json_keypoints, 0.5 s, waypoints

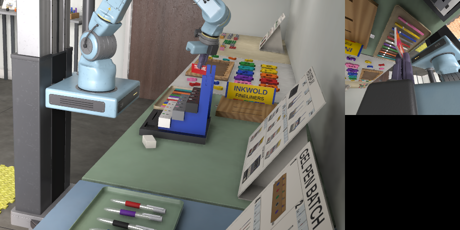R 478 -55 188, -18 17 -97, -68 -73 0, 2. Base. Camera 667 -1573 494, -17 93 -31, 97 21 9
{"arm": {"points": [500.1, -75.6, 304.1, 485.5, -47.2, 188.0, 470.9, -63.0, 187.9]}, "base": [0.0, 0.0, 0.000]}

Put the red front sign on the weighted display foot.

{"arm": {"points": [369.8, -201.4, 260.4, 371.0, -163.5, 146.1, 351.6, -169.0, 145.9]}, "base": [0.0, -0.2, 0.000]}
